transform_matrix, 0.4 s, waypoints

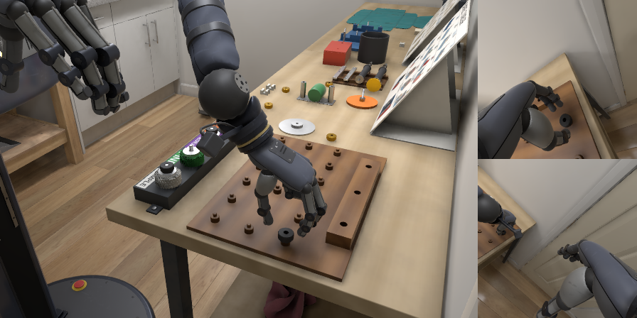R 439 -277 332, 0 0 -100, 100 0 0, 96, tips 15 -12 123, 21 106 124, 4 106 125, -13 107 122, -28 104 102. L 635 -81 55, 0 0 -100, -100 6 0, 40, tips 15 -19 124, 24 -75 126, 6 -74 125, -10 -41 66, -21 -39 59. Base. Camera 703 -587 472, -24 83 -51, 96 27 -1
right matrix: 0.000 1.000 0.000 0.439 1.000 0.000 0.000 -0.277 0.000 0.000 -1.000 0.332; gripper: 0.096; thumb: 0.015 -0.012 0.123; index: 0.021 0.106 0.124; middle: 0.004 0.106 0.125; ring: -0.013 0.107 0.122; little: -0.028 0.104 0.102
left matrix: -0.059 -0.998 0.003 0.635 -0.998 0.059 0.003 -0.081 -0.003 -0.003 -1.000 0.055; gripper: 0.040; thumb: 0.015 -0.019 0.124; index: 0.024 -0.075 0.126; middle: 0.006 -0.074 0.125; ring: -0.010 -0.041 0.066; little: -0.021 -0.039 0.059
base: 0.000 0.000 0.000

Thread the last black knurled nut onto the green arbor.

right matrix: 0.000 1.000 0.001 0.440 1.000 0.000 0.000 -0.278 0.000 0.001 -1.000 0.331
left matrix: -0.060 -0.998 0.002 0.637 -0.998 0.060 0.003 -0.081 -0.003 -0.002 -1.000 0.039; gripper: 0.028; thumb: 0.015 -0.025 0.124; index: 0.024 -0.066 0.126; middle: 0.006 -0.068 0.125
